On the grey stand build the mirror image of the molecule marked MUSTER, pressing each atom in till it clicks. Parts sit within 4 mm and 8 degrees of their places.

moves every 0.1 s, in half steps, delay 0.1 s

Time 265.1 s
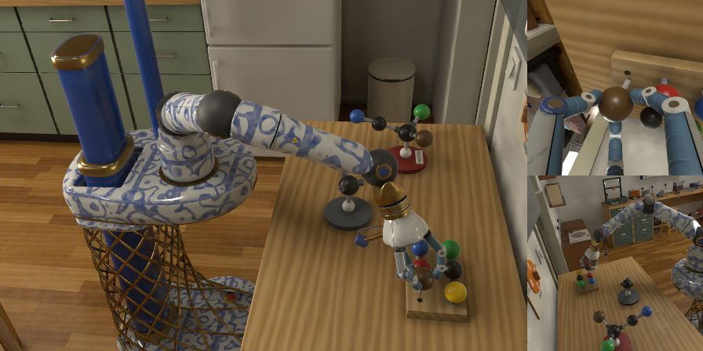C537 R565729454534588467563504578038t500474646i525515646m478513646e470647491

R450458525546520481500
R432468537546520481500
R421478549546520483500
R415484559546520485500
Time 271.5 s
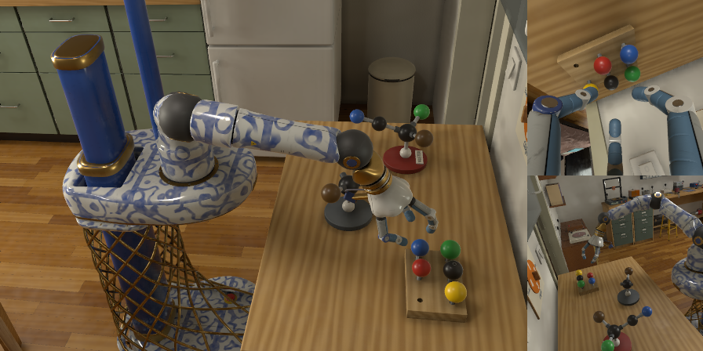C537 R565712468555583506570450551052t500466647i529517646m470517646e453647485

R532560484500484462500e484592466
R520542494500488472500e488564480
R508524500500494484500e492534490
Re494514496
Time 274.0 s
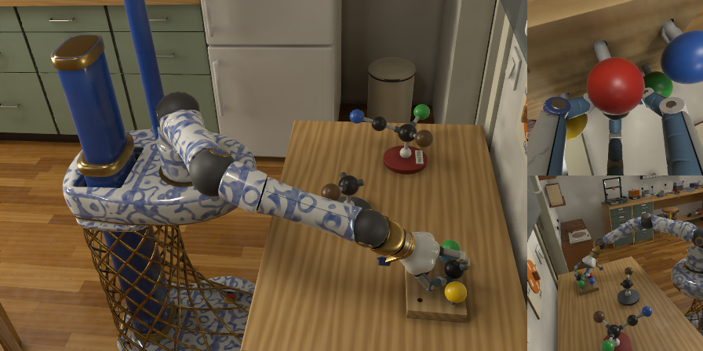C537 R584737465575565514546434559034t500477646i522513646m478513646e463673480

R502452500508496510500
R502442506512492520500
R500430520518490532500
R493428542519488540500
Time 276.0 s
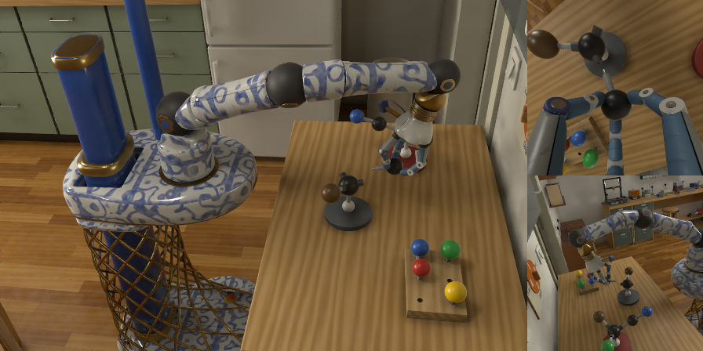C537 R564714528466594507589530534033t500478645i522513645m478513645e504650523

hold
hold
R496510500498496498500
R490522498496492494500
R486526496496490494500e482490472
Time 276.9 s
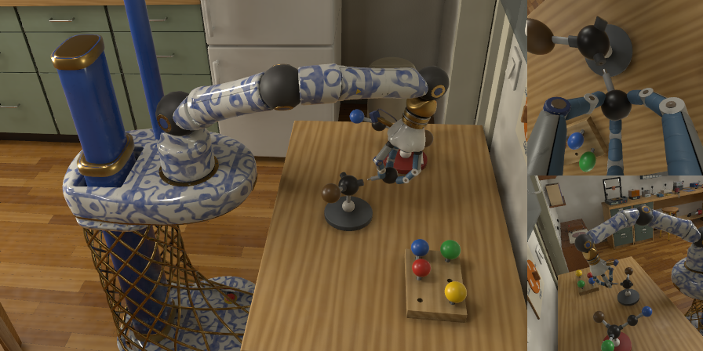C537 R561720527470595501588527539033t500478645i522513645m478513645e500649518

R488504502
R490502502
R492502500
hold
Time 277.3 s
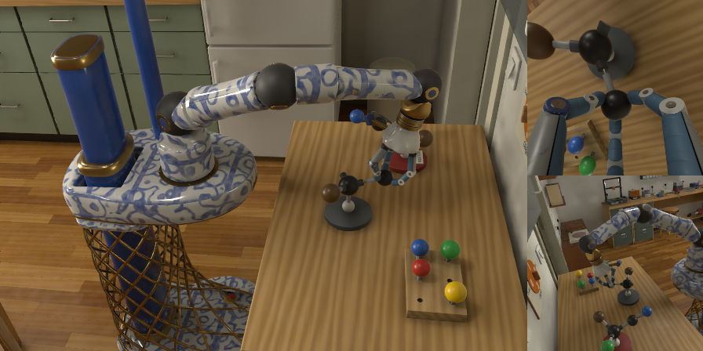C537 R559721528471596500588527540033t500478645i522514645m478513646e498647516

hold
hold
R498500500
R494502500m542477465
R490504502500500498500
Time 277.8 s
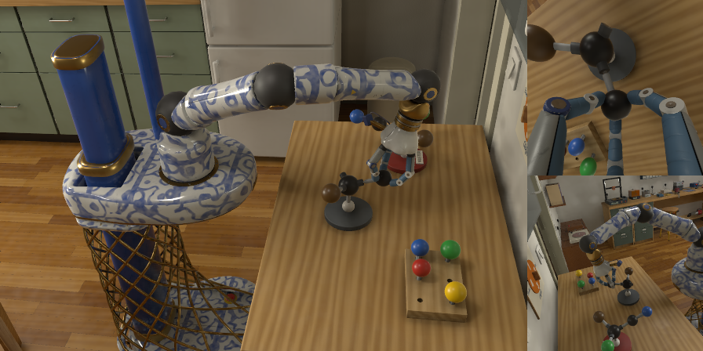C537 R558721528470595500588527540033t500478645i522514645m478513646e497647516

R488506502
R488506502
R486508502
R486508502
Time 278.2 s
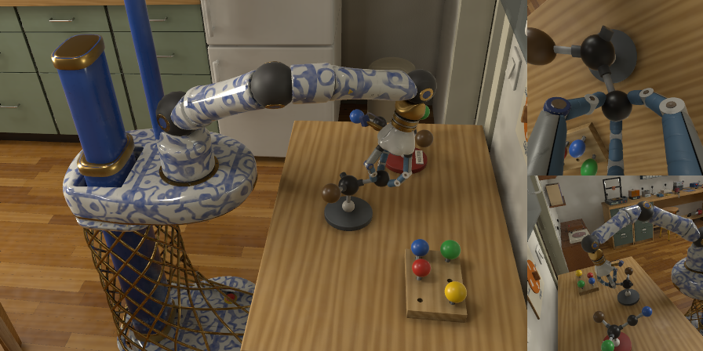C537 R556722528472596500588526540033t500479644i522514645m478515645e496645515

Rt500530482i458475464
R494506502t500531481i459474466m541473466
R500502502
R504500502
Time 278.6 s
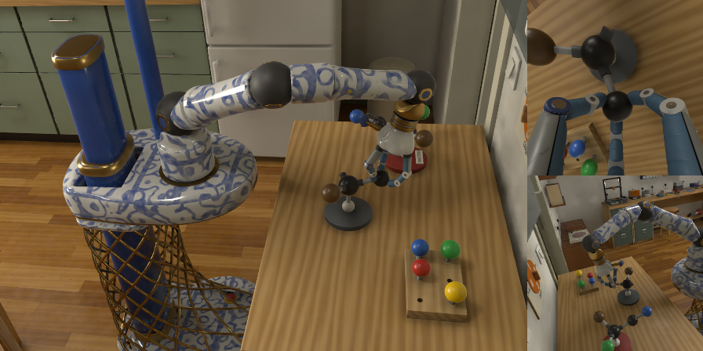C537 R556722528472596500588526540033t500480644i522514645m478515646e495645514

R506500500
R506500500t500532479i459476466m541476466
hold
hold
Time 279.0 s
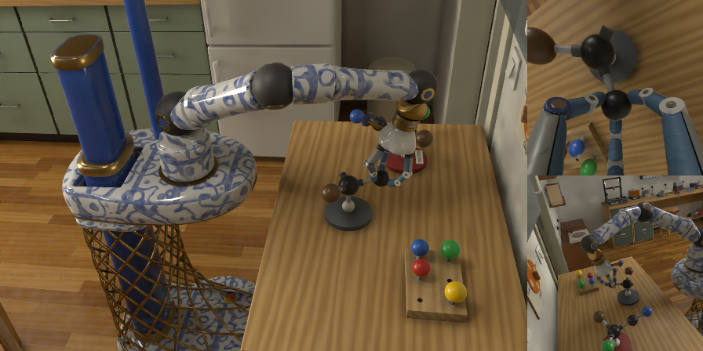C537 R557721528471596500588527540033t500478645i522513645m478514645e496646515

R500500500500500500500t500518491i476486487m524486487
Rt500500501i499500500m500500501
R500500500t500499500i501500500
Rt500499500i501501500m499501500
Rt500499499i501500500m499500499
hold
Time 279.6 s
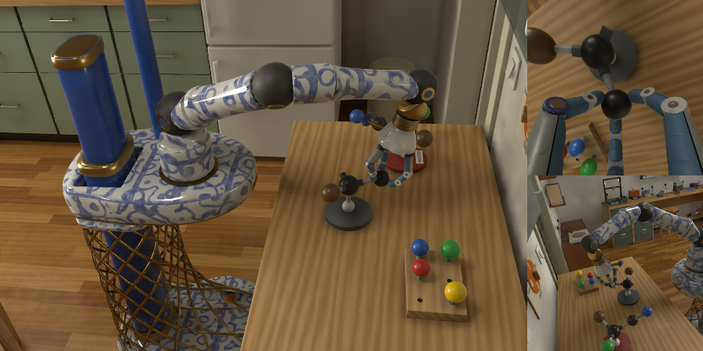C537 R557721528471596500588527540038t500475646i524515646m476515647e496646515

R500496500t500499499i501500499m499501499
R506476502t500493500i505503500m495503500
R510456502498500496500t500491501i506503500
R504448502490498482500i504502501m496502501
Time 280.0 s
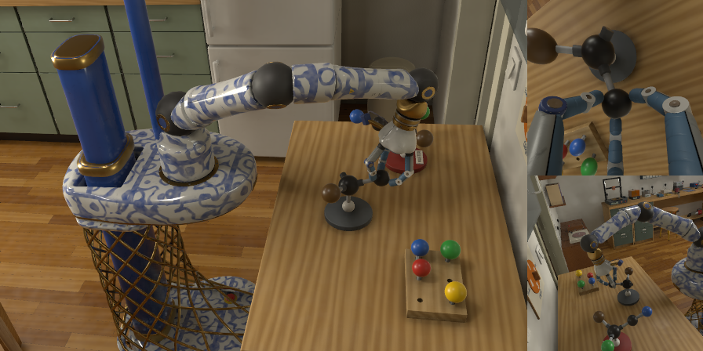C537 R557719528471596500588527540042t500473645i526515646m475516646e497645516

R490448504482496466500t500497502i501500501m499500501
R472448504475496456500t500500501
R462448504473498452500m500499500
R456448505475502452500
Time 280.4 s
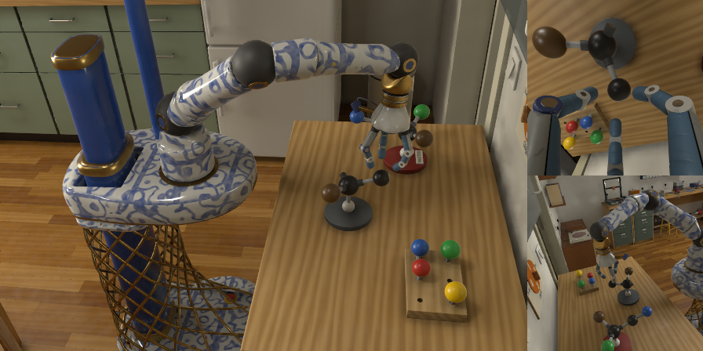C537 R557708528492599487591512539052t500466647i530517647m471517647e485630516

R452448507477506452500
R450446507479512452500e379408588
R454444507479516454500
R466446504484518462500
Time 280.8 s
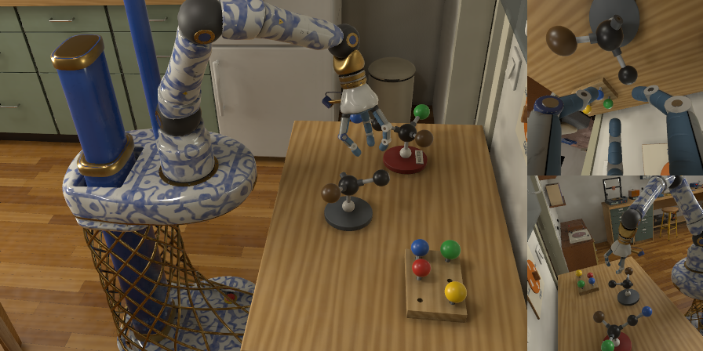C537 R548697529526591468593486535051t500467647i529517647m471517646e459609529

R478452502488518470500
R488456500488518476500e452482651
R508466498490518478500e489494554
R530482496490520482500e533506438
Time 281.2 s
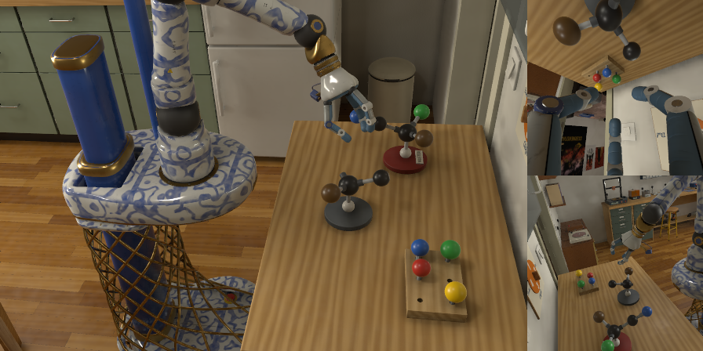C537 R543685529541578454591467525051t500467647i529517647m471517646e444600559

R544494485492520484500
R554500487490524482500
R566512487486534482500
R576534475482542484500e653576432
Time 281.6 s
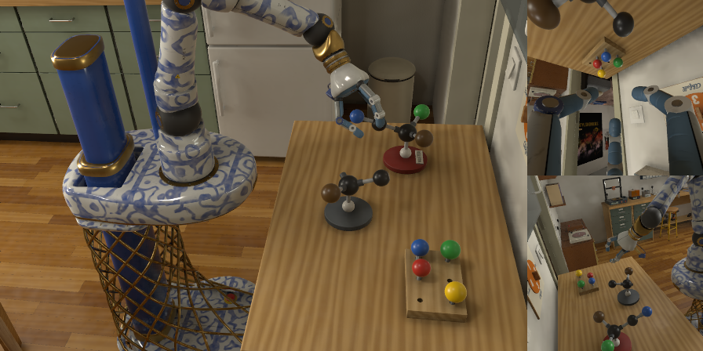C537 R551683527542570442589457514051t500467647i529517647m471517646e454603544

R576552469480546488500e663602446
R566560465480548494500e653622460
R555570459480546500500e636630482
R547578451480544504500e614628503
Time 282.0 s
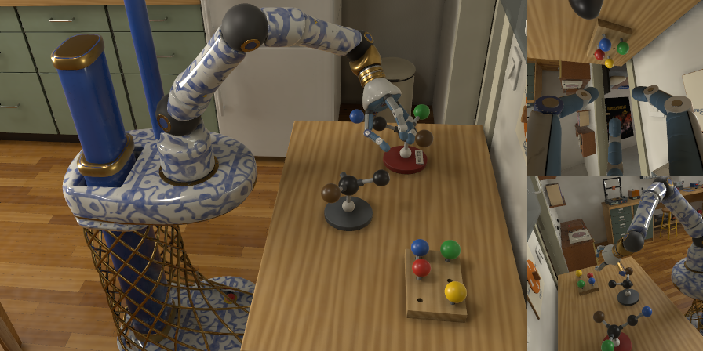C537 R566692520524558422587451490051t500467647i529517647m471517646e487623530

R539584447480542506500e594628511
R529588444482536508500e576628511
R521590440486528508500e556624499
R513582444490518508500e536608492
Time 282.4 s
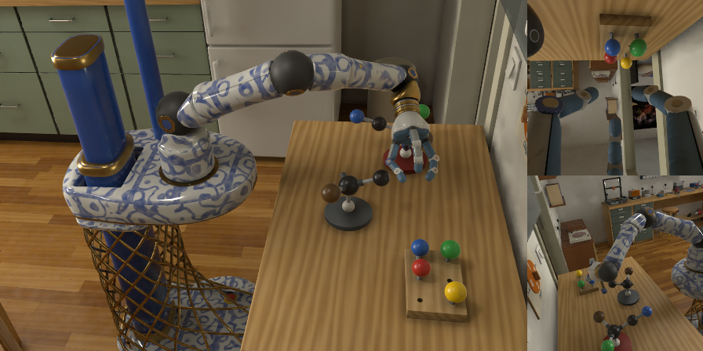C537 R573710509495547412583453470051t500467647i529517647m471517646e508651531

R505564454494510506500e518574490
R500540470
R498518486
hold
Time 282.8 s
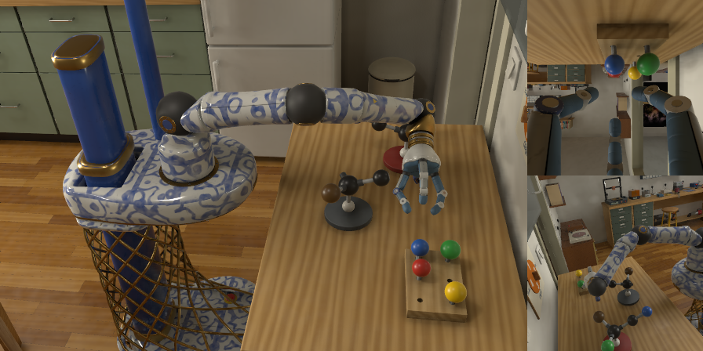C537 R574723499485542411582455464051t500467647i529517647m471517646e513667530

R500500498
hold
hold
R498522488
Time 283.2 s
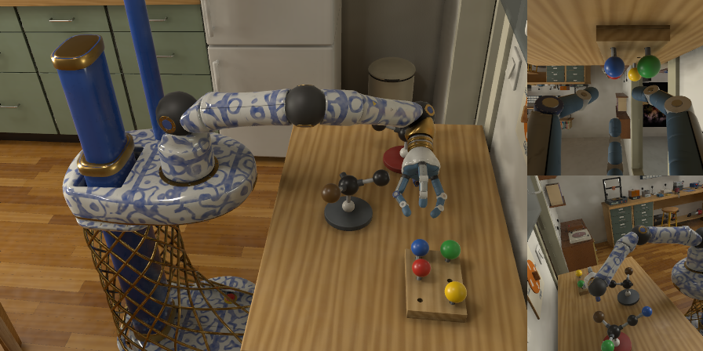C537 R574724499485542411582455465051t500467647i529517647m471517646e512667529

R496544474
R494556464498500500500
R492554462
R491544460
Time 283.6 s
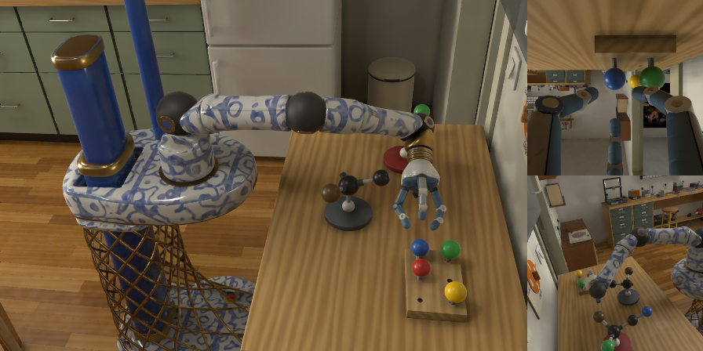C537 R573732494485542411582455465051t500467647i529517647m471517646e512672527

R494530462t500503500i497499500m502499500
R496518470t500505500i495497500m504498500
R498512478t500505500
R498506488t500505500i495497500m504498500
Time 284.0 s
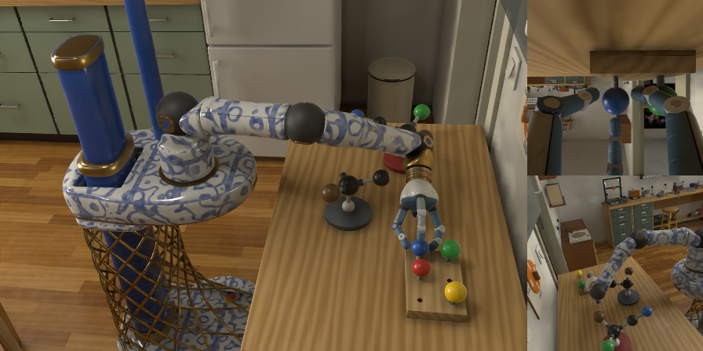C537 R572739487485542410582455465047t500469647i527516647m472516646e511675524

R500500496t500505500i495497500m504498500
R500498500t500505500i495497500m504498500
Rt500505500i495497500m504498500
R500496500t500500499i499500499m504498500
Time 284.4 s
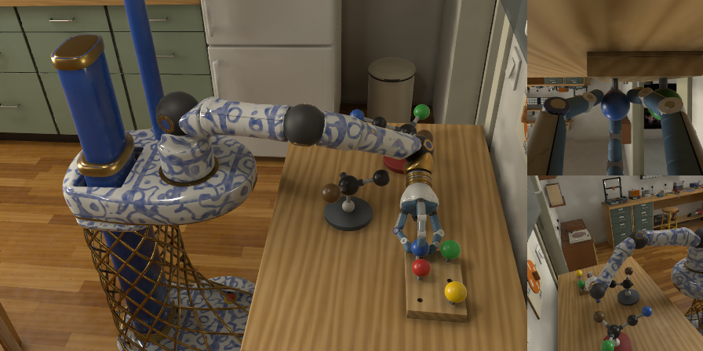C537 R571740485485542410582454465036t500475647i522513647m477514646e511676523

R500484500t500508497i489494495m509495496
R500472500502500500500t500523488i472483482m526485484
R498466500506496504500t500534480i460477468m537478470
R498466500510492508500t500528485i466480476m531482479
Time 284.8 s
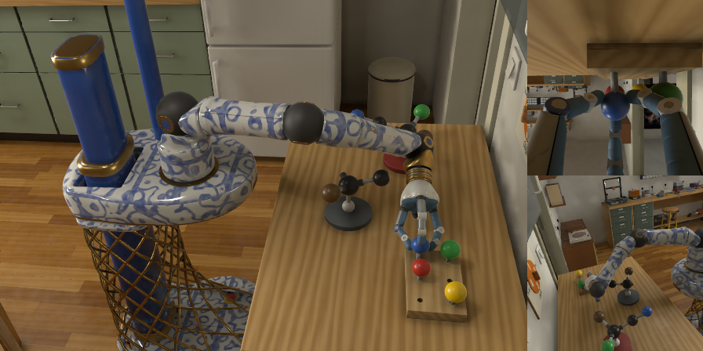C537 R571737485485542411582455465032t500476646i521512647m479512646e510674522

R498468498516486514500t500527486
R498468500522480518500m530483481
R500464504530474520500t500528484i465479474m532482478
R506462508534470524500t500531482i462477470m535480474
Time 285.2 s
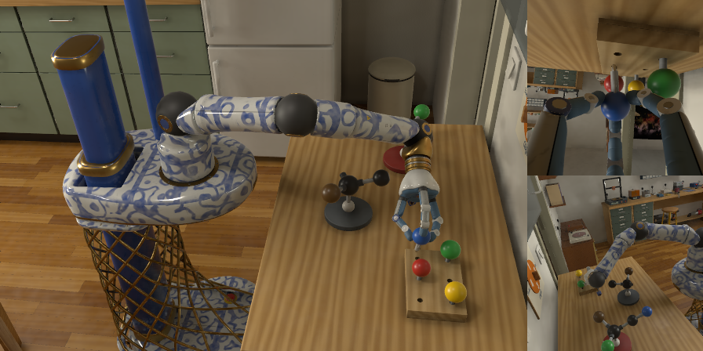C537 R571730485490552415589466469031t500477646i520512646m480512645e506665517

R512464516536468524500t500534478i459475464m538478469
R516466524536466524500t500536477i458474462m540477467
R518466532536464522500
R520470538536464522500
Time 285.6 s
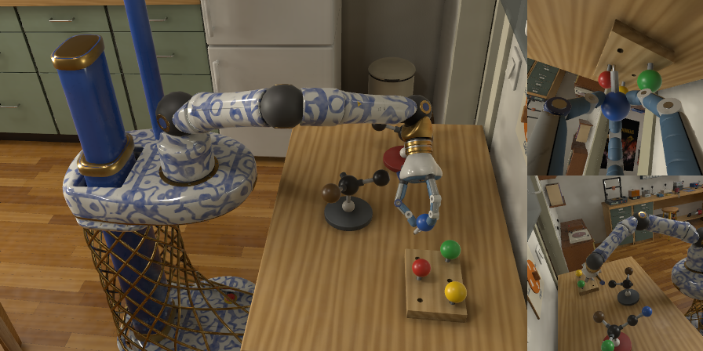C537 R574723489499571430598487485030t500478645i520512646m480512645e500656512

R519474546534462522500t500533479i459475465m537478470
R515478552534462520500t500530483i463476470m534480475
R509480556534462520500t500526487i467479477m529483481
R505484558534460520500t500529484i464477472m533481477
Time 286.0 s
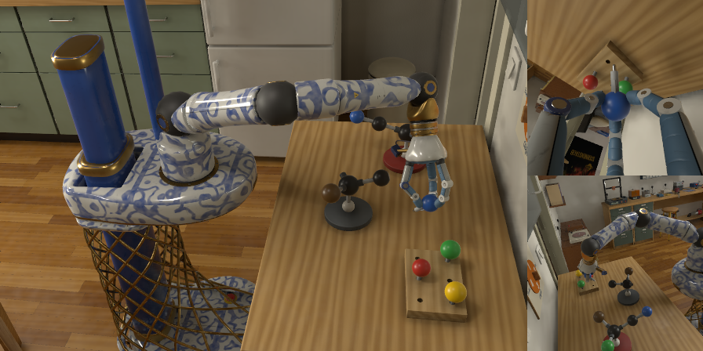C537 R578717499504587452599502512030t500478645i520512646m480512645e498654511

R501490558532458518500t500532481i460475467m536479472
R497492556532460518500t500536477i458474462m539477467
R493494554532460520500
R493496550530458520500
